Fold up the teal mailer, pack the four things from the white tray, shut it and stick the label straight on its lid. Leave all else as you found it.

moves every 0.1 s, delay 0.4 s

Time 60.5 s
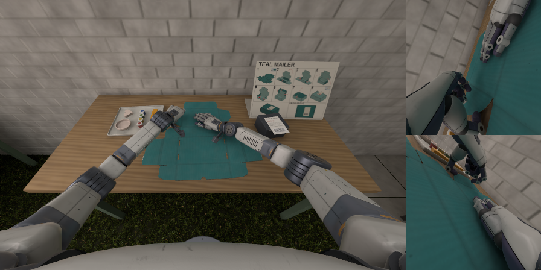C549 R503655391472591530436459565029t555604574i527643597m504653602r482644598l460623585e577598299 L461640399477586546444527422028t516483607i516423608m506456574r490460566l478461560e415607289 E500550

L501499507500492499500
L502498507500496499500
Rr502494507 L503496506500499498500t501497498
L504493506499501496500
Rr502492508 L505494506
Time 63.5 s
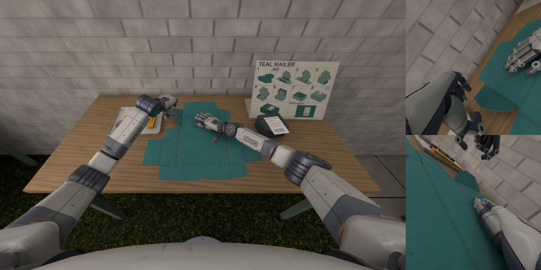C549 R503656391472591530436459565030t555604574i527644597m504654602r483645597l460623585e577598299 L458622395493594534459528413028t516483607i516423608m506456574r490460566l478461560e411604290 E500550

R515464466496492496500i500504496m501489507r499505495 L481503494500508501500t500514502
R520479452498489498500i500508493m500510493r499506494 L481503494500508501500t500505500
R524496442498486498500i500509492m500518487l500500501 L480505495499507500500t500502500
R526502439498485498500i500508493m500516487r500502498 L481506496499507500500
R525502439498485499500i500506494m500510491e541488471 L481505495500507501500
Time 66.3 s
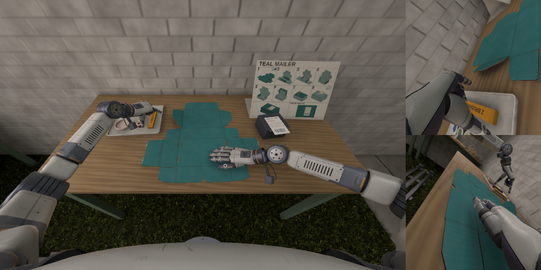C550 R529648326473596508408472526029t555604574i527644596m505653602r482645598l460623586e624582268 L431628387502594533429524433071t515512623i516394624m506456574r490460566l478461560e389596279 E500550

Lt541414461i510469476m498407534r492427549l488464544
Lt500418454i508478481m499405502r493397515l477428527
Lr495417485l481427501
Lt480476487m501480486r499462478l495454485
Lt488493498m501490490r500490491l501485490
L500502499t493497499i500496496l502493493
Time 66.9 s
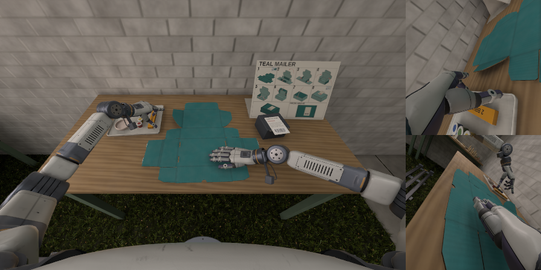C550 R529648326473596508408472526029t555604574i527644596m505653602r482645598l460623586e624582268 L431629387502594533430524433045t577451607i522370610m504411626r487438613l476454588e389596279 E500550

R500502497 L501515498
R501505495 L502531497500501500500r500499498l501496496e503507496
R502507493500501500500 L503542496i501497496
R502507494 L503541497500501500500t501499499
R501515495 L503534497r500499498
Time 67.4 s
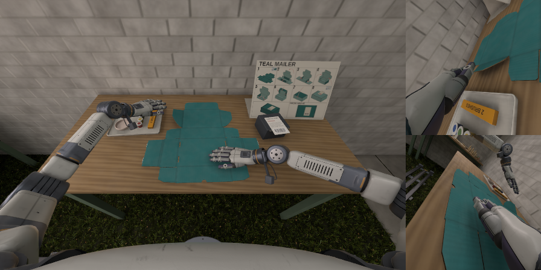C550 R529648326473596508408472526029t555604574i527644596m505653602r482645598l460623586e624582268 L431629387502594533430524433028t557397576i526360601m505348603r482355597l459381589e389596279 E500550

R500523497 L501522500
R500527499e493512502 L500512500
R500529499 L502506502
R501527499t499500500l499500500 L516506512502501496500r500497497
R501523498496500494500i500496505m499494508r499496505 L534509525504503492500
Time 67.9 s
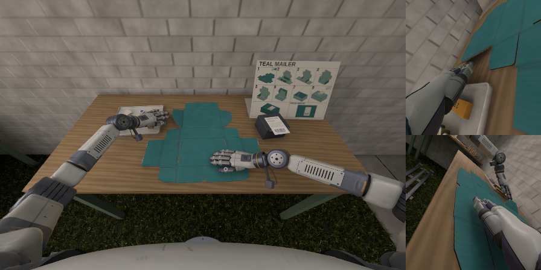C550 R530652323473596508408472527030t555604574i527644596m505654602r482645598l460623586e624583266 L432646385502595532429524434028t556396574i527358599m505347602r482357600l460377585e392601277 E500550

Rt500499503i500495506m499493509r500493508l500497503 L546510527504503493500r500497496
R502520499i500494507m499492510r500492510 L547506522503503496500r500498497
Rt499499504i500493509m499491511r500491511l500496505 L543503516502503499500r500500499
Rt501498504i499492510m499490511r499490512l500497504 L538499515500504499500i500498497r500501501
Rt502497504i500492511r500490512l500496504 L528488513498508499500i500500499r500501501
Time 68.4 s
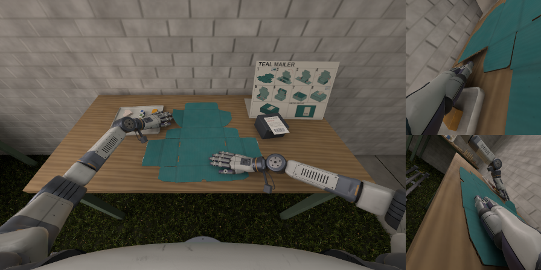C549 R529656324467594512410465526034t554606571i527649589m505660594r482650591l460625582e623588265 L439650390508593535429530436028t556396574i527358599m505347602r482355598l460377585e399604282 E500550

Rt500497504i501491511m501490512r501489513l500496505 L518476510496512500500t503500499
Rt499498505i501491511m502489513l500496505 L509479506497509500500i500500499
Rt501497505i502489512m502488514 L505488503t504500497i500496495
Rt501497505i502489513m503489513r502489512l501496504
Ri502488513m503489513r503489512 Lt506500497
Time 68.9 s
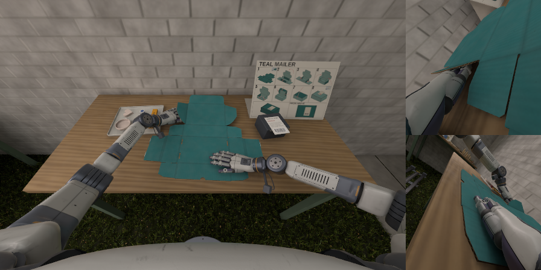C549 R529656325466593513411464528032t555605572i525648591m502658595r481649592l460624583e623588264 L459650398515592536426534442027t550395576i527359600m505347602r482355597l460377585e414603291 E500550

Rt502496505i502487513m504488513r503488513
Rt501497505i502487514m504487515r503488513 L506492504498505500500t507501497
Rt502496504i502486514m504486515r503487513l500497504 L515476510495515499500t506501497i500501500
Rt501497504m504485516l500497504 L522461510492522498500
Rt500497504i502486514m504486515l500498503 L516454495490522497500t504500497
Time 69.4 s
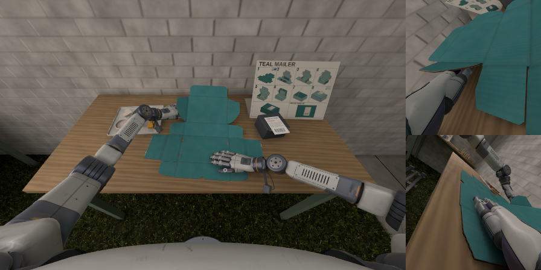C549 R529655325466593513412463529032t556604574i526646593m502657597r481647595l460623585e623588264 L461645399517593532421533448027t553396576i526359600m505347602r482355597l460377585e415600295 E500550

Rt501497503i502486514m504486515r502487512l500498502 L503459475487518498500i501495494
Rt501498502m504486514l500497503 L493468462485516499500
Rt500499502i502485514l499498501 L492476457484515500500t501500499
Rt501499501m504485515r502488512l499498501 L494488454483513501500t501500500e479500492
Rm504486513r502487513l499499500 L494497451482512501500t501500500
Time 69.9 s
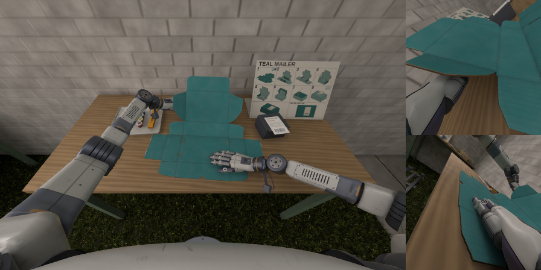C549 R528655325465593513412462529032t556603576i527645595m504655600r482646596l461622587e623588264 L467632399526595519411531465027t558397573i526362604m505347602r482355597l460377585e422588306 E500550

Rt500499501i501485514m504486514l499499501 L494508450481510502500t501501501
Rm504485514r502487513l500498502 L494516454481509503500t502501500
Rt500500501m503483515l500498502 L495524460481507504500
Rt502499500i501484515l500499501 L494527469482506505500t502502501
Rt500500501m504482516l500499501 L494527481486505505500t501502502
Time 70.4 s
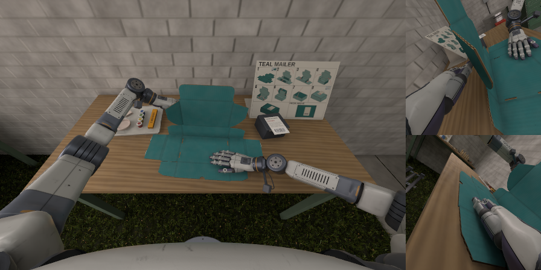C549 R529655325465593513412462529032t557603576i527644596m504655600r482645597l460621586e623589264 L464621375526596486405523481027t556395573i527359601m505347602r482355597l460377585e412587303 E500550

Rt499500500r502486513 L495525490491504504500
Ri501483515 L495524498498502502500t500500502i500498497
Rt498501500l499499501 L495524500504502500500t499499501i500499498
Rt499501500m504482517 L497520500508501499500t498499500i500499497
Ri501483515m504481517 L498517498510500500500i499500499
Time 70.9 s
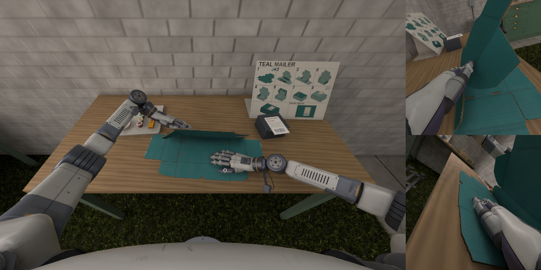C549 R529655325465593513412462529032t557603575i527644596m504654600r482645597l460621586e623589264 L461631355516588455401511487028t557396573i527359600m505347602r482355597l460377585e411592299 E500550

Rl500500501 L499515498510500500500i498504503
Rt501500499m504481517 L500514499509501501500i498504504m499501502
Ri501483516m504481518l500501499 L500512500t500500501i499505504
Rt500500499l500501499 L500509501501501504500
Rm504480518 L501500502493501505500t498500502i499506504m500502503
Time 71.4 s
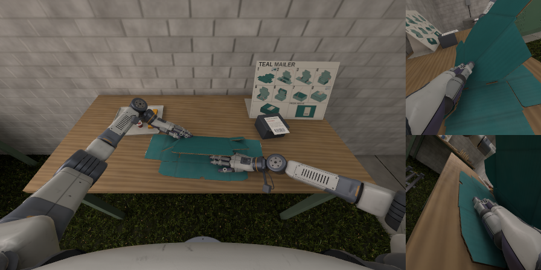C549 R529655325465593514412462529030t556603575i527644596m504654600r482645597l460621587e623589264 L459639354516590459401513490031t557397574i528354594m505346601r482355597l460377585e409595296 E500550

Ri500482516l500501499 L501490504488501506500i500504504m500503503
Ri500483516 L503481509491500505500i500505505
L506475516498499503500t498500501i501504505m500503503e505482515
Ri500482516m503479518 L506471532507496500500i501503504m501500500
Rm503479519 L506472544514494497500t501500500i500501502m500499499
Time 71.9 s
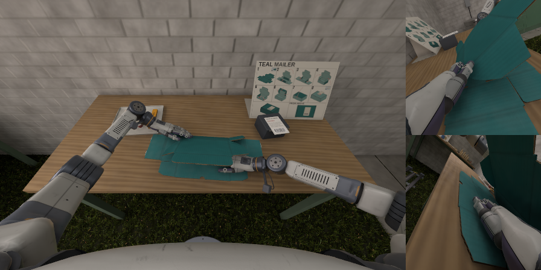C549 R529655326465593514412462530030t556604574i527644596m504655601r482645597l460623586e623589264 L459640354519592465402516490032t557396573i526353591m504345600r482355597l460377585e408597294 E500550

Rm503479519 L503482543518491496500i500500502
Ri500483515m503479519 L499496535518490497500m500499499
Rm503478519 L490509535517488498500t502500499i500500501
R504519494495497489500i500482515m503479518 L481514534515487498500i500498499
R503494494494501489500 L466508520510482499500t501500499
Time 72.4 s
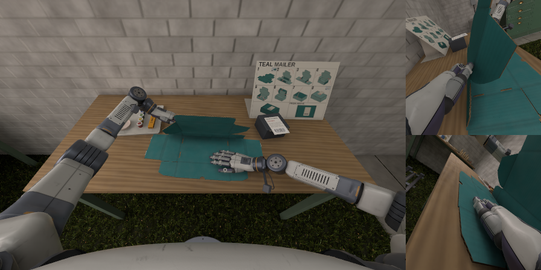C549 R529655325465593514412462530030t556604574i527644597m504654601r483645598l460623585e623589264 L461628365519593467402515486027t554396575i527359597m504348603r482355597l460377585e412588302 E500550

R503467494494505489500m504479518 L452497500505479501500t499500500
R503445496496505490500i500485511r502490509 L443489481502481503500e445507457
R501436499498502494500i499499500m501488508r500503498 L448488471500488503500e451499459
R501455500i499511492m498511492r499508493 L467493478499494502500
Ri500514489m497516487r498509491 L488499491
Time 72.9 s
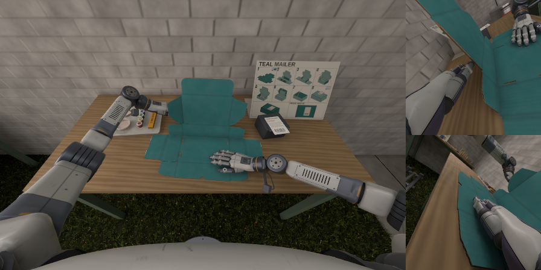C550 R528653324466593513412464531026t556604574i527639601m504650606r483641602l460623585e624586264 L455629381526596497408524469030t556396574i527356597m504346602r482355597l460377585e408590298 E500550

R501500501i500511491m497516487r499508492
Ri500507493m498508492r499506494
Rm499506493
R502504500500501500500 L501502486501498499500
R508512501501502501500i500501499m500503497 L504507462503496498500
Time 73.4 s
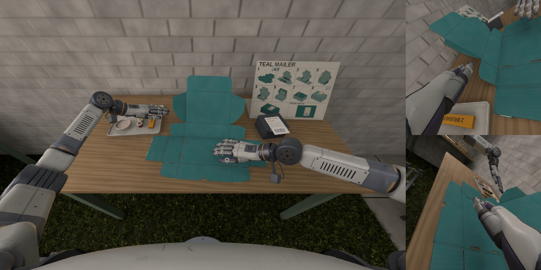C549 R530631323474596511411472536020t556604574i526636604m506643613r483639603l460623585e630573266 L435625372523597503415521452030t555396574i527356597m504346602r482355597l460377585e389592283 E500550

R513519501501503501500 L507512441505495497500
R513520499501503502500 L508511432506495496500
R512521499501503502500 L512517436506494496500
R511523500 L517529445507493496500
R508524501500502501500 L520544458506493496500
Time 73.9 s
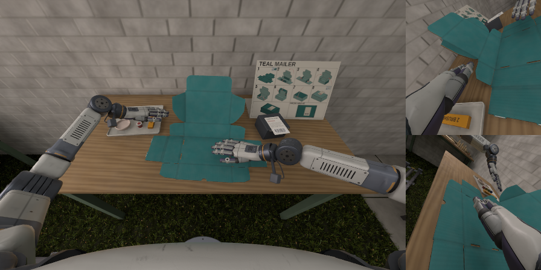C550 R531633323474596511412472537029t556604574i526643597m504653602r482645598l460623585e629573264 L435626366523597505417523450030t555396574i527356597m504346602r482355597l460377585e385594275 E500550

R503523501 L516554473505494496500
R501524501 L511552485503496497500e512520481
R500524500 L505539493
R500522500 L501524499
R500520500 L501517500
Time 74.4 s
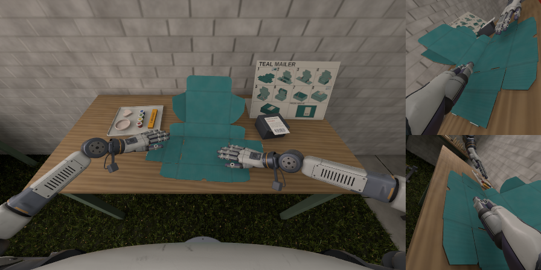C550 R536644323472595513414469541029t556604574i527643597m504654602r482645598l460623585e630576261 L442638337528594519424534444030t555396574i527356597m504346602r482355597l460377585e373596244 E500550

R499515502500499499500 L499512497500499501500i500503503
R497512505499496498500r500499501 L496510493499496501500i500503503m500501501
R495510509498494498500m500496505r500497503 L493508490498495501500t499499500i501503503r500502503
R494508510497493497500l500501499 L491507488498494502500i501503503m501503503
R494508510497493496500t499500500i501497504m500495507r500496505e491503517 L491507487498494502500t500500501m501504505r500504504l500501501
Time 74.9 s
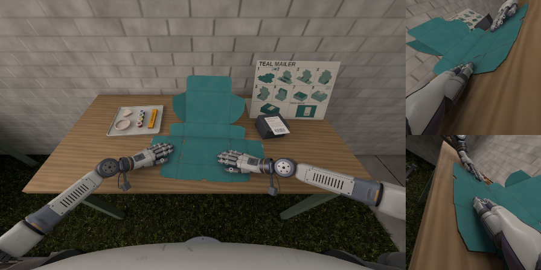C550 R536654323471595514415468541031t556604574i527644596m504655600r482646596l460623585e628582260 L445655334530592524428538442031t555396574i527356596m504345600r483355597l460377585e378603238 E500550

R494507510497493496500t500500501i500496505m500494507r500497504l500499500 L491506487498494502500t501501501i501504504m500505506r500503504
R496507508497494496500t503499500m500492509r500496505l500499501 L493506490498496501500r501504504
R498507505t500500501i500495507r500495506 L495507494m500506507r501505505
Rt499500500i500494507m500492509r500494507 Lm500506507r501505505
Ri499494507 L498507498497500502500t501501500i500504504m500507507r501505505
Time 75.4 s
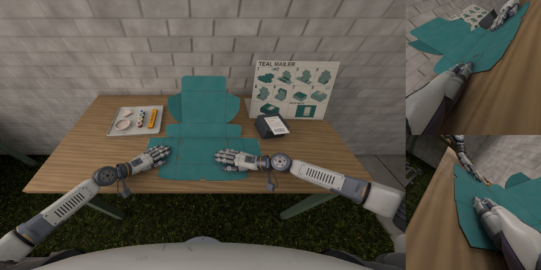C549 R534655327468594514413465534033t556604574i527646593m504657597r482647594l460624584e624587263 L443656330528592528433540437031t554395574i526354594m504344598r482353595l460376584e375601233 E500550

Ri499493507m499492509r499494507 Li500504505m500507508l499501501
Ri499494507m499491510 Lm500507508r500504506
R501507500i499494507m499491510r499494507 L498504499t502501500i500504505r500505506
R501495500i499494507m499490510 L500488500497502502500t503501500i500504506m500508509
R501481500497501495500i499494507 L503470503496504503500t501500500i500505506r501503503l501500500
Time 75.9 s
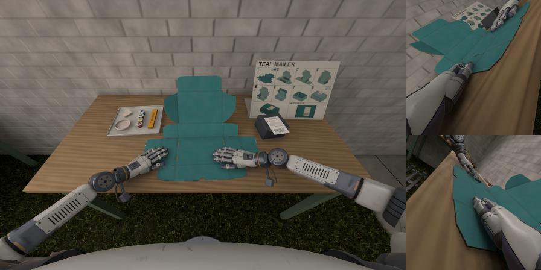C549 R532655330467594512411465528032t555604574i528645595m505656599r483646596l460623585e622588266 L441656328527592530437540434030t555396574i527355594m504345599r482354596l460377585e374599230 E500550

R500470499497505494500i499495505m500492508r500496504 L512460511495509505500t499499500i500502502r501502502
R499464499497509495500i500501498m500498503r500501498 L522459519495514507500i500498498m500497497r500498498
R497464497497512495500i500504495m500505496r501504495 L528464522495517507500i500497496m500495494r500497497
R495466497497513495500i501505495m500507493e506486499 L528468523495518507500m500495494
R494466497497515495500r500503497 L529469523494518507500
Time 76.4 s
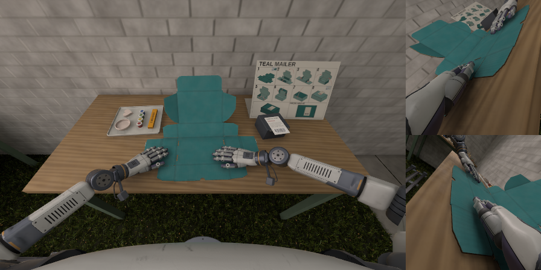C550 R532651329468594511410467529025t555604574i527640601m504649606r482641602l460623585e624585266 L442650327526593527434538435026t557397574i527359600m504352607r482358601l460378586e372596231 E500550

R495467497497516495500i500501499 L529468523494518508500i500501500
R497476499499512497500m500501498 L521476516496513505500i500501500
R499489500500506499500 L509489507499506502500i500496495
Li500495494
hold
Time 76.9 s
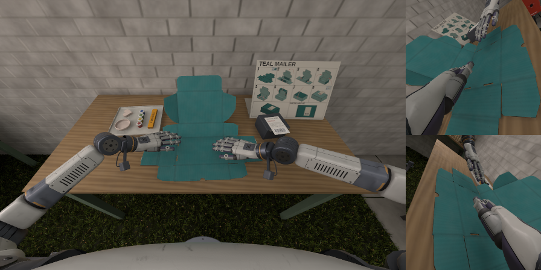C550 R531634327479597511415476548029t555604574i527643597m504652603r483644598l460623585e628575266 L454632337520597512415523453027t556396574i527359601m504347602r483355598l461378586e378598255 E500550

hold
hold
hold
R500501500
L500500500
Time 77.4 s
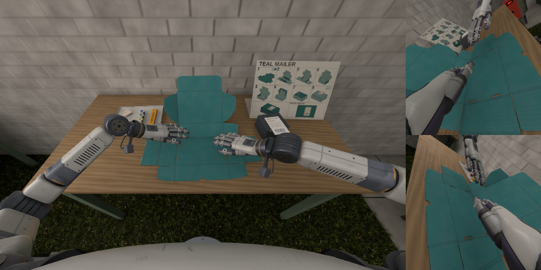C550 R530627327483598513421479557029t555604574i527643597m504653602r482645597l460623585e628575266 L460626341516598507409517463027t556396574i526360601m504347602r483355598l461378586e382598266 E500550

R500501500
hold
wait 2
Lt501501500i500498497
Lt513512507i497504504m500515513r500504504
Lt523540525i493517514m499562524r501536521l500512510
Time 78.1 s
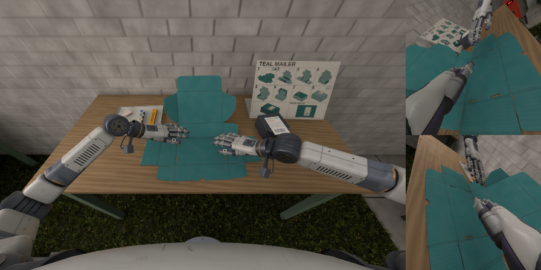C550 R530628327483598513421479557029t555604574i527643597m504653602r482645597l460623585e628575266 L459626341516598507409518463027t556396574i526359601m504347602r483355598l461378586e382598266 E500550

Lt509569541i491527519m501599497r505584512l509554517
Lt470588544i492527516m502588461r507596471l517579492
Lt443576528m501547454r506565450l515566464
Lt449551508i498508503m500511475l514528459
Lt475526498m501502493l506504480
Lt488511497m501500494r500500494l502500494
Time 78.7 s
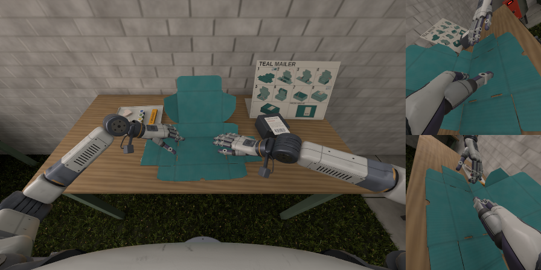C550 R530628327483598513421479557029t555604574i527643597m504653602r482645597l460623585e628575266 L460626341516598507409518463023t575445606i518382619m505431617r486418619l465413603e382598266 E500550

Lr500499496l501500497
Lm500500497
Rt511493504i498496505m500493508r500498502
Rt523468520i494484515m499460523r501479516l501493507
Rt514438538i491471522m500411511r504427519l506459520
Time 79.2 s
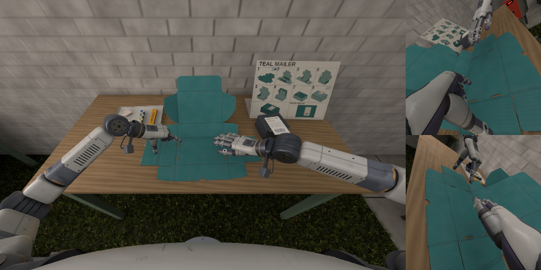C550 R530628327483598513421479557029t555604574i527643597m504653602r482645597l460623585e628575266 L459626341516598507409518463071t519511623i515394623m506456577r490461569l479461562e382598266 E500550

Rt480415545i491470520m502404472r507402484l515425502
Rt442414530m503435454r506424455l517428472
Rt449446514i497488506r504467454l506457460
Rt466471499l506489473
Rt488488497m500499494r501499493l504500488
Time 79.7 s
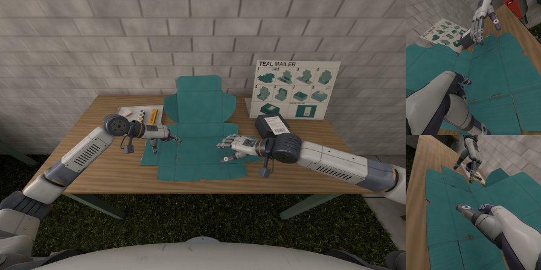C550 R530628327483598513421479557027t576562602i519622615m503585623r485595620l465598602e628575266 L459626341516598507409518463072t515512623i515394623m506456574r490460566l479461560e382598266 E500550

Rt493494498m500500495r500500495
Rt497497499
hold
Rl500500499
hold
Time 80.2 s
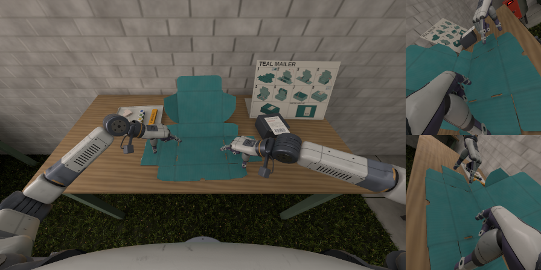C550 R530628327483598513421479557070t518489624i515605624m506543577r490540569l478539562e628575266 L459626341516598507409518463072t515512623i515394623m506456574r490460566l479461560e382598266 E500550

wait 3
R495501496498508500500t499509501i500485501 L509501503499503502500t500491502i500516502
R491502492497516500500t499512502i500482498 L519502506499507503500t500489501i500518498
R489502490497520501500t500514501i500485495 L525502508499509504500t500488501i500515496
R490502491498521501500t500511497i501486483 L524502508499508504500t500490498i501513483
R489502490498521501500t500510491 L523502507499508505500t500490492i501510485
R488501490497521501500t501512483i500497492 L523502507500508505500t500488485i500503492
